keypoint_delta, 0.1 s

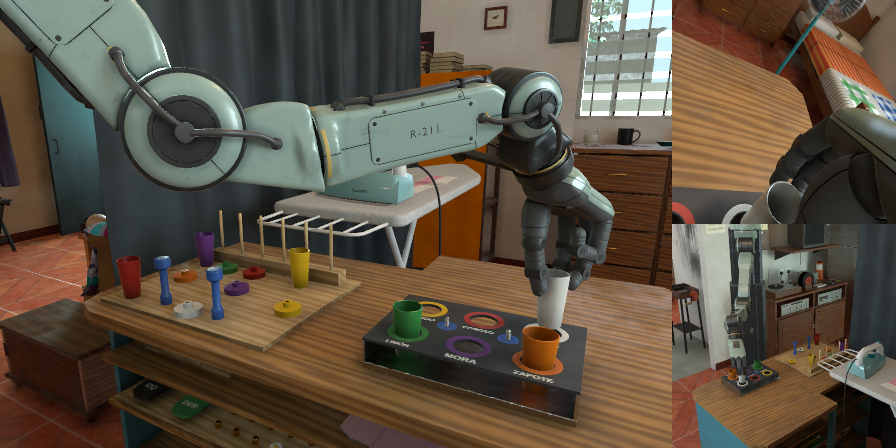R 292 222 595, 0 100 0, 87 0 50, 33, tips 19 30 149, 31 83 150, 8 82 149, -13 51 71. Base. Camera 349, 0 23 97, 100 1 0

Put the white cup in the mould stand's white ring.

R499502500513500507487500492t500504499i499497499m500498500r500500500 B500500500
